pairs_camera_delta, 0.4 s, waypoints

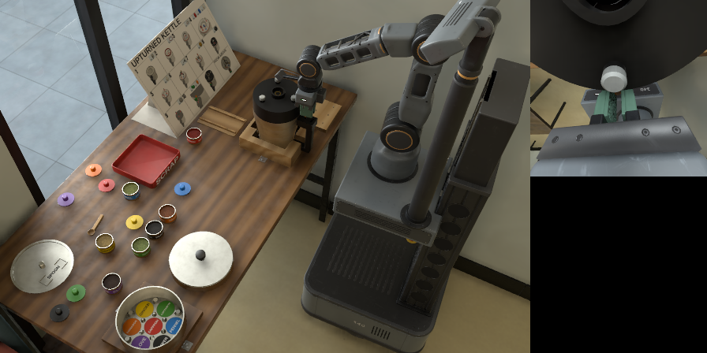R 129 -200 1736, 0 63 78, 38 -72 58, 11. Base. Camera 1420, 0 -62 -78

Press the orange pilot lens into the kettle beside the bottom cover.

position x=+0 y=+3 z=+5 rotation rx=-0.1 ry=-0.4 rz=+0.3 grip=-11 | base forward=+0 left=+0 turn_left=+0.0
